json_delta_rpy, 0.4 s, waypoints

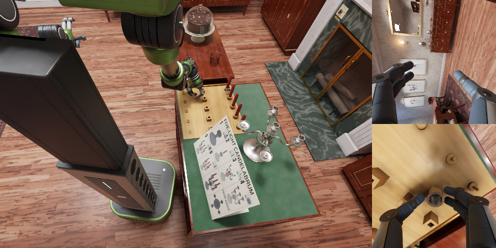R 514 -324 826, 0 0 -100, 41 91 0, 37, tips 0 -27 145, 12 28 146, -12 27 146. L 502 326 1232, 95 24 -18, -18 -4 -98, 80, tips 0 49 146, 12 -48 147, -12 -48 147. Base. Camera -347 -345 1817, 53 5 -85, 12 -99 2

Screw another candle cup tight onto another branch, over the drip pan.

{"right": {"position": {"x": 0.4, "y": 0.3, "z": -4.7}, "rotation": {"roll": 0.0, "pitch": -0.2, "yaw": 0.0}, "grip": 0.19, "thumb": {"thumb_x": 0.0, "thumb_y": 6.2, "thumb_z": 0.0}, "index": {"index_x": 0.0, "index_y": -5.4, "index_z": 0.0}, "middle": {"middle_x": 0.0, "middle_y": -8.1, "middle_z": 0.0}}, "left": {"position": {"x": -0.4, "y": 0.1, "z": 0.1}, "rotation": {"roll": -0.1, "pitch": 0.0, "yaw": 0.0}, "thumb": {"thumb_x": 0.0, "thumb_y": 0.2, "thumb_z": 0.0}, "index": {"index_x": 0.0, "index_y": 0.0, "index_z": -0.4}, "middle": {"middle_x": 0.0, "middle_y": 0.0, "middle_z": -0.4}}, "base": {"forward": -0.2, "left": 0.0, "turn_left": 0.0}}
